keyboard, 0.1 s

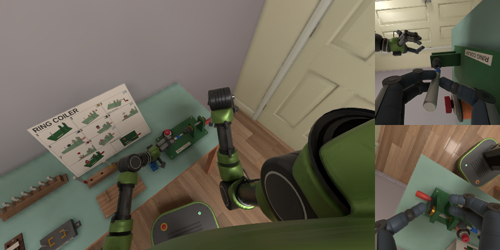R 133 637 440, 0 100 0, -28 0 -96, 37, tips 0 -27 129, 12 27 131, -12 27 131. L -65 698 362, 79 1 62, -11 98 13, 2, tips 0 10 129, 12 -10 131, -12 -9 130. Base. Camera 792, 0 84 54, 100 0 0

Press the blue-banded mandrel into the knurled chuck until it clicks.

L> d1 i1 l1 x2
